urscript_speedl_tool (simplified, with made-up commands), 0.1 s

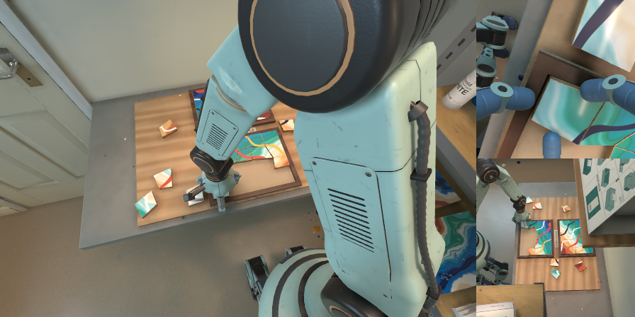R -54 649 243, -1 100 2, -13 -2 99, 49, tips 0 -29 137, 31 14 139, -32 14 139. Base. Camera 685, 0 87 49, 100 0 0

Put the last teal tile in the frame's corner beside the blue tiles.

speedl(in_tool([0.001, -0.010, 0.000, 0.00, 0.00, 0.00]), a=5)
rq_move(193)
set_thumb([0.000, -0.050, 0.030])
set_index([0.057, 0.028, 0.020])
set_middle([-0.040, 0.030, 0.020])
set_base([0.000, 0.000, 0.00])
